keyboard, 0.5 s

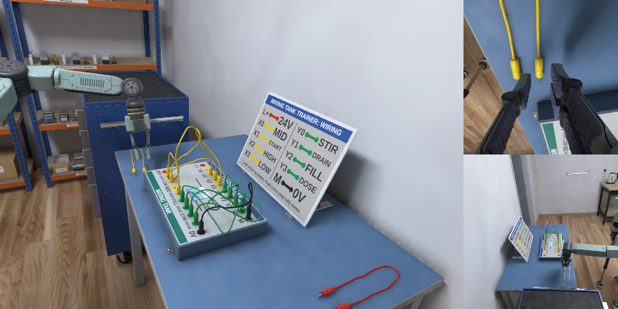R -304 494 998, 14 97 -21, 95 -7 30, 25. Base. Camera 560, 3 43 90, 100 -6 0

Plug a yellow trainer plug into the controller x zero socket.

> d1 f34 s1 i2 q3 j1
